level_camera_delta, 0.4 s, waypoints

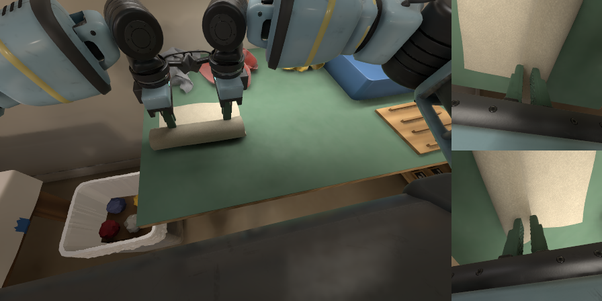R 1 329 326, 0 100 0, -19 0 98, 12. L -141 328 297, 0 100 0, 20 0 -98, 12. Base. Head -12 58. Camera 393, 0 85 53, 100 0 0

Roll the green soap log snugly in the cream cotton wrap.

R496503520500500500500 L495503520500500500500 B500500500 E500500
